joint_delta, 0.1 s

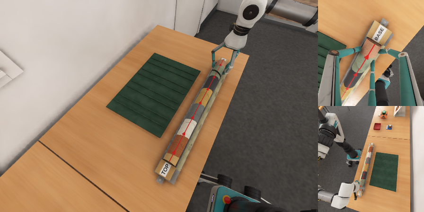R joints 127 105 -113 101 -97 95 4, 367 -578 34, 1 -1 -100, -99 13 -1, 50, tips 0 -40 201, 22 18 200, -20 18 200. Torso joints 231. Base. Camera 445 49 584, 21 -46 -86, -92 -39 -1

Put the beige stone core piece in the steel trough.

R503504486500496488499485t500526495i503488499m499484498 B500500500
